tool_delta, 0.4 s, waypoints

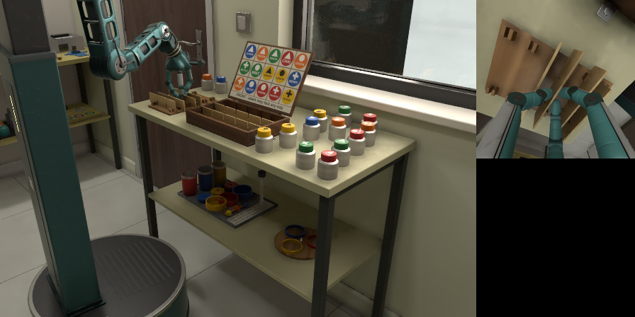R -220 462 1581, 0 100 0, -74 0 -67, 13, tips 0 -15 152, 13 7 153, -12 7 153. Base. Camera 498, -1 42 91, 100 1 0

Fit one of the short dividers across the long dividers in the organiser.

R499497500500500500487t500502500i493496500m508495499 B500500500
